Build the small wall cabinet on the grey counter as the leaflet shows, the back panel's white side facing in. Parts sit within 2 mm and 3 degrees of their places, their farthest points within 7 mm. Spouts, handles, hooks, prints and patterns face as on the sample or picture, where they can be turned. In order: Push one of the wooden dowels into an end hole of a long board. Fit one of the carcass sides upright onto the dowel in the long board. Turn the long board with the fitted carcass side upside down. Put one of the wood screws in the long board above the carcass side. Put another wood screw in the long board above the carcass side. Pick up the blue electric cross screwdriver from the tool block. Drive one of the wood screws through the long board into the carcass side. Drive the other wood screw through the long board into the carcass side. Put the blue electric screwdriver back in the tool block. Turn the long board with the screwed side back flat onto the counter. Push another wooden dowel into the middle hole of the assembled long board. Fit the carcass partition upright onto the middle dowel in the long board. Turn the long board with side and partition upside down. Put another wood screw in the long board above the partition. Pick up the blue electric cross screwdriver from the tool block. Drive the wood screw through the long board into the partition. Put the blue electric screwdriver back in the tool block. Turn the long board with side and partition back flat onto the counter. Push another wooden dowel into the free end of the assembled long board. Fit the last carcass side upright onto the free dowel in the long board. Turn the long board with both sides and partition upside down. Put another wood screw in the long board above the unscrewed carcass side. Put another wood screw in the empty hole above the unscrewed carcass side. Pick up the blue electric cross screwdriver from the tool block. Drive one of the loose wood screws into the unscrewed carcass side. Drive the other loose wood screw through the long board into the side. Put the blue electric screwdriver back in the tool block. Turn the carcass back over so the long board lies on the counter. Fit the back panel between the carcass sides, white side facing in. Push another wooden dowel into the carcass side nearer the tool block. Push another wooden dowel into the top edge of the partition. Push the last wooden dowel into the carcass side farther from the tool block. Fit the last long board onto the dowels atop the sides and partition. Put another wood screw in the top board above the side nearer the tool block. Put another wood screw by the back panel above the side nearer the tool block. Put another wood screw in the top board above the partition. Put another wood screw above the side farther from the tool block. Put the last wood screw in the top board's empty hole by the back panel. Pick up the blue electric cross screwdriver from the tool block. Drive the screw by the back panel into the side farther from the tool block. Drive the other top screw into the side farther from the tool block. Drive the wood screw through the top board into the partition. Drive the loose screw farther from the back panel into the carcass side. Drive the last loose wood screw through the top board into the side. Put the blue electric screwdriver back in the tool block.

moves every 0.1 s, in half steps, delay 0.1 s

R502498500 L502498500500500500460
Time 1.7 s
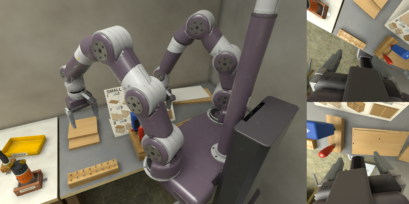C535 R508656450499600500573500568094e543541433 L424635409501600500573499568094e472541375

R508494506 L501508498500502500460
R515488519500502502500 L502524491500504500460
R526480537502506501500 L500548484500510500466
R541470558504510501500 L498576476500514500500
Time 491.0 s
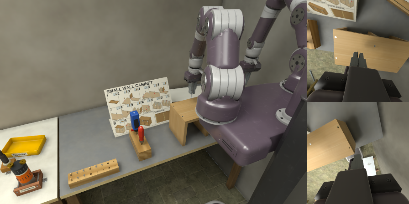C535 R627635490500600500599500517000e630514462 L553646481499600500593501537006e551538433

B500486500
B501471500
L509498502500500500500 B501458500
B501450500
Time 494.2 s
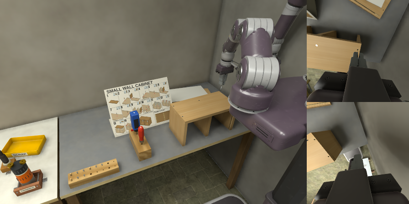C535 R658635503500600500599500517000e661514475 L605650512500600500593500538006e594553455

L502512491
L505524488
L506528490
L503524495
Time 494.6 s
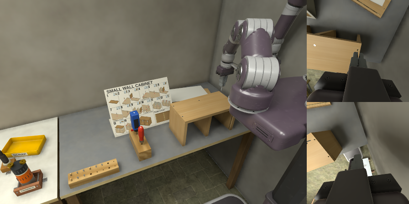C535 R658635503500600500599500517000e661514475 L606653511500600500593500538006e594555455

L500518498
L496510499
L496508499
L498506499
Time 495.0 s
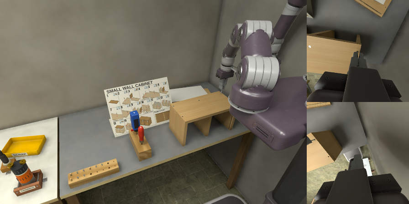C535 R658635503500600500599500517000e661514475 L606657511500600500593500538006e594558456

L499506496
L499506496
hold
hold
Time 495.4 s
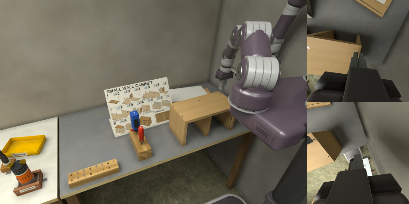C535 R658635503500600500599500517000e661514475 L606659511500600500593500538006e594560456

hold
hold
L499498496
hold
L499498496
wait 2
L499502496
L499508496
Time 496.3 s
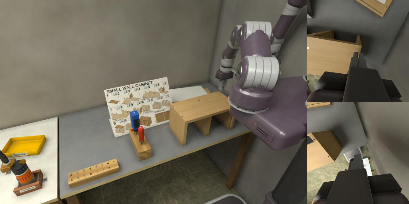C535 R658635503500600500599500517000e661514475 L606659511500600500593500538006e594560456

L499512496
L500512498
hold
L499504496
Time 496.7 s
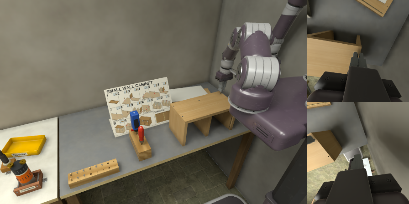C535 R658635503500600500599500517000e661514475 L606661511500600500593500538006e594562457

hold
hold
L499500494500500500514
L499496494
hold
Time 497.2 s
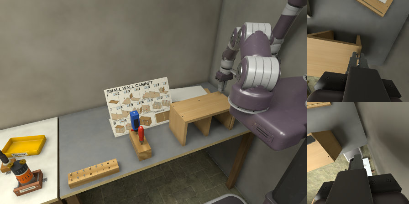C535 R658635503500600500599500517000e661514475 L606662510500600500593500538020e595562457

hold
hold
hold
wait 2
R487508491499500504500 L497490497
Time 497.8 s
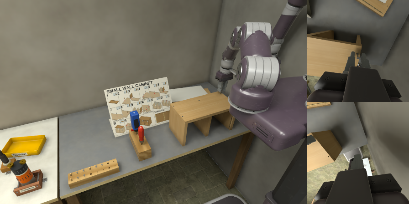C535 R658635503500600500599500517000e661514475 L606661510500600500593500538020e595561456

R473522482496498509500 L492480492501500498500
R453540469493494514500 L478474479503500495500
R433556457493494520500 L460472463505498495500
R419570448490492525500 L437476446506498492500
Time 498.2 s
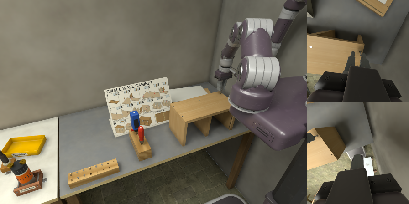C535 R650642499491600496598509519000e659518477 L603657508502600502592497538020e593556455

R414576443490492527500 L418482430510500489500
R416570447490492527500 L408486422509500487500
R429560454492494527500 L405488417509498487500
R448542466495496520500 L403490417509498487500
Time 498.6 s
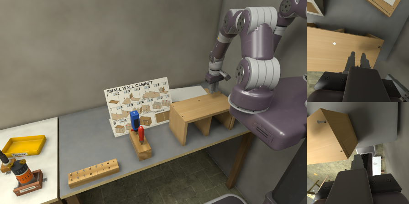C535 R632658488473596488593529524000e652534479 L585654494511599509591486538020e581542447

R468526479497498513500 L406492421509500487500
R485512489 L415494426510500489500
L426494436508498492500
L447494452505498495500
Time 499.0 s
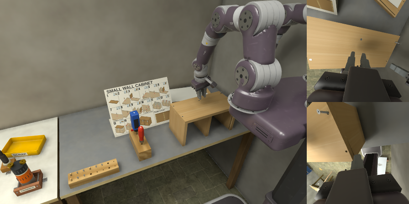C535 R626663485466593485590537524000e650543478 L566652478520597517589475538020e566537434

L468496471501500496500
L486498487
L497500497500500500500
hold
